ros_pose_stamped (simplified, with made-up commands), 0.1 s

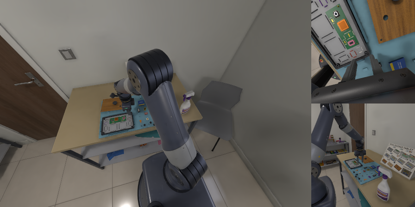R 479 201 64, 0 0 -100, 99 -15 0, 37. Base. Camera 15 135 675, 61 -16 -77, -25 -97 0
pose: {position: {x: 0.4786, y: 0.2014, z: 0.0644}, orientation: {x: -0.758, y: -0.653, z: -0.002, w: 0.002}}
gripper: {position: 0.0369}
base: {forward: 0.0000, left: 0.0000, turn_left: 0.000}

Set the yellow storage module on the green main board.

pose: {position: {x: 0.4908, y: 0.1547, z: 0.0608}, orientation: {x: -0.793, y: -0.609, z: -0.001, w: 0.001}}
base: {forward: 0.0000, left: -0.0001, turn_left: 0.000}
